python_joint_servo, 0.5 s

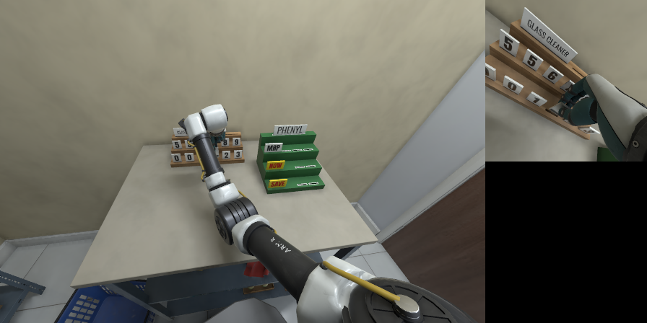R joints 59 -5 72 -16 -90 17, 685 -224 81, 0 0 -100, 94 -33 0, 0, tips 15 40 125, 23 55 126, 6 54 126, -10 40 61, -21 40 55. Torso joints 266. Base. Head -28 35. Camera 121 -44 513, 66 -38 -65, -47 -88 5
arm.servo_j([1.029, -0.088, 1.251, -0.286, -1.566, 0.298])
arm.gripper.move(0.000)
arm.move_thumb(0.015, 0.040, 0.125)
arm.move_index(0.023, 0.055, 0.126)
arm.move_middle(0.006, 0.054, 0.126)
arm.move_ring(-0.010, 0.040, 0.061)
arm.move_little(-0.021, 0.040, 0.055)
torso.move(0.266)
base.move(0.000, 0.000, 0.000)
head.move(-0.492, 0.615)

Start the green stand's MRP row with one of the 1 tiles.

arm.servo_j([1.143, 0.050, 1.449, -0.160, -1.851, 0.192])
arm.move_thumb(0.017, 0.057, 0.118)
arm.move_index(0.022, 0.047, 0.123)
arm.move_middle(0.005, 0.045, 0.121)
arm.move_ring(-0.010, 0.041, 0.057)
arm.move_little(-0.021, 0.041, 0.052)
